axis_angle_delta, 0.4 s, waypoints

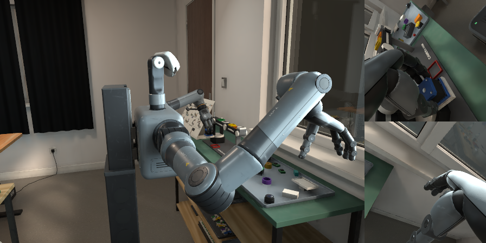R 456 -441 262, 1 1 -100, 98 -18 1, 96, tips 17 -13 122, 29 106 123, 6 107 125, -18 107 121. L 452 538 101, 26 1 -97, -3 100 1, 46, tips 16 -15 124, 26 -77 125, 6 -78 125, -13 -42 58. Base. Camera -91 -1023 515, 23 95 -21, 97 -24 -2

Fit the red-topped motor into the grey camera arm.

right position: 0.1 0.0 0.0; rotation: -0.27 -0.04 0.96 0.6; thumb: 0.0 0.0 0.0
left position: -0.2 0.0 0.7; rotation: 0.01 -0.19 -0.98 0.7; gripper: 5.4; thumb: 0.0 0.5 0.0; index: 0.1 -0.5 0.0; middle: 0.0 -0.4 0.0; ring: 0.0 0.1 0.8
base: 0.0 0.0 0.0
